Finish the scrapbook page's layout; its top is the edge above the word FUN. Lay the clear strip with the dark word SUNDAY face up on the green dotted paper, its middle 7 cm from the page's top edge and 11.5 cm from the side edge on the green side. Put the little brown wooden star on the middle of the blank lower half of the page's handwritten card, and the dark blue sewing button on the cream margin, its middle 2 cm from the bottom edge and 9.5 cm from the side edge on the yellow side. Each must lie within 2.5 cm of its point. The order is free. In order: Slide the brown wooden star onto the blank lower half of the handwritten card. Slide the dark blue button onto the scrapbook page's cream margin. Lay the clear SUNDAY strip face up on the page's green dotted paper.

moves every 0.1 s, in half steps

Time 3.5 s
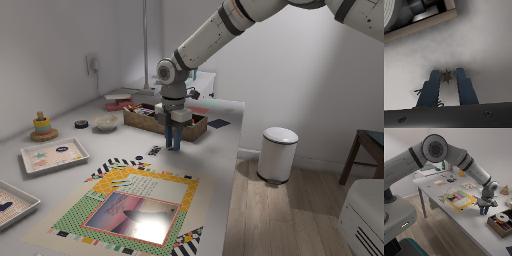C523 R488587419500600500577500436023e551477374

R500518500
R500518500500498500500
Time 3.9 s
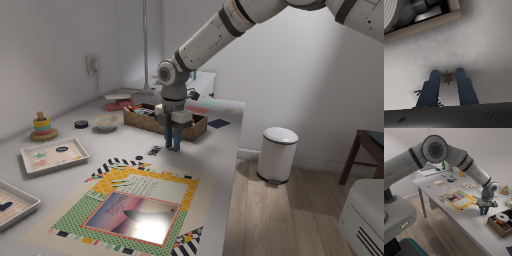C523 R488587419499600500578501437023e550478374

R501524498
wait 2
R501512498
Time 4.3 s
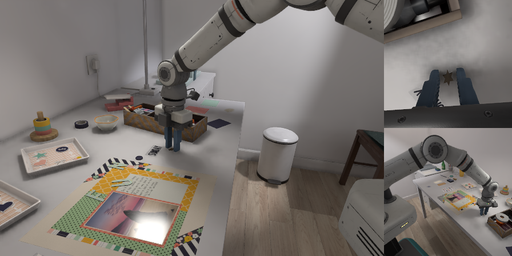C523 R488587419499600500578501437023e550478374

R501502498
R498496494
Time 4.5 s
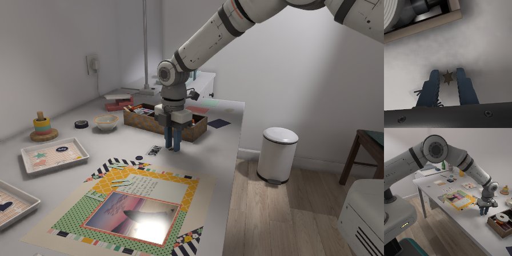C523 R488587419500600500578500437023e551477374

R494494493
R495500497
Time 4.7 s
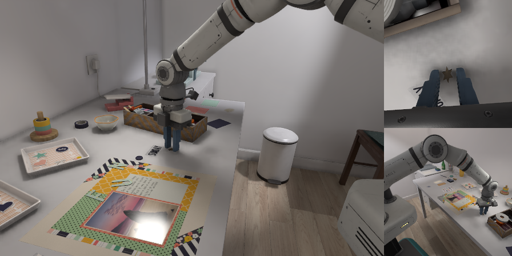C523 R487587418500600500578500437023e550477374

R498508501
R500508500
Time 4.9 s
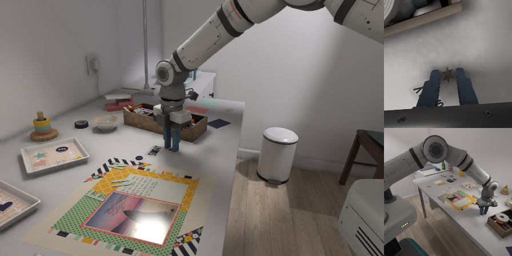C523 R487587419500600500578500437022e550478374

R500506500
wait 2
R500508500500502500494
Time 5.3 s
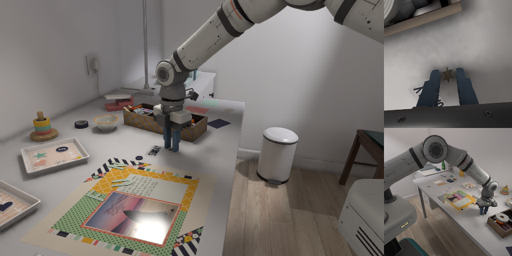C523 R487587419500600500578500437022e550478374

hold
R500510500499500498494
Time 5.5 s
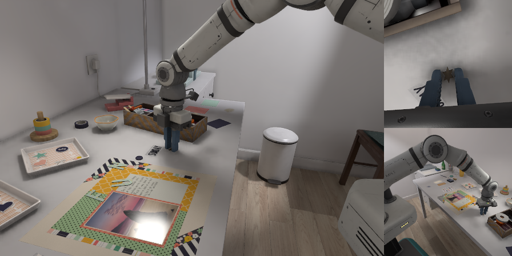C523 R487587419499600500577501436017e550478374

R500508500499500498494
R502510499499500498494
